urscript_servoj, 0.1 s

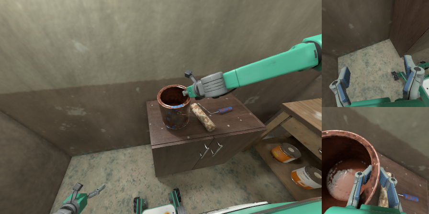R joints 116 44 48 123 37 53 86, 567 -235 1061, 73 8 -68, 25 -95 16, 8. L joints -2 63 113 116 -35 45 95, 296 334 713, 69 -12 -71, -17 -98 0, 116. Torso joints 415. Base. Head -10 45. Camera 124 -14 1421, 69 -12 -71, -17 -98 0
servoj([2.0249, 0.7631, 0.8435, 2.1499, 0.6488, 0.9296, 1.4944]) # right
rq_move(237) # right
servoj([-0.0275, 1.1010, 1.9639, 2.0306, -0.6146, 0.7806, 1.6639]) # left
rq_move(0) # left
set_torso([0.415])
set_base([0.000, 0.000, 0.0000])
set_head([-0.1757, 0.7841])

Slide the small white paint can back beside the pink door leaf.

servoj([1.9795, 0.7799, 0.8528, 2.0924, 0.6394, 0.8426, 1.5030]) # right
rq_move(253) # right
servoj([-0.0286, 1.1010, 1.9641, 2.0299, -0.6169, 0.7802, 1.6658]) # left
